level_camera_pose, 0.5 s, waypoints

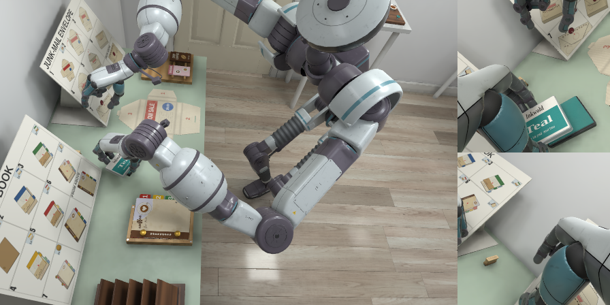R -306 838 747, -34 93 -16, -84 -38 -40, 37, tips 22 18 153, 22 97 155, 9 54 93. L -211 909 572, -2 100 0, 92 2 -38, 63, tips 20 -15 153, 30 -97 155, 6 -98 154. Base. Camera 1773, 12 81 58, 99 -15 0
R423710437466593484416462460037t500500500i500500500m500500500 L447727393498600500592502462063t500500500i500500500m500500500 B500500500

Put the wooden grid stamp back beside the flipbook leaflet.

R423710437466593484416462461037 L446729396499600500591501459048t501479498i500513499m500507499
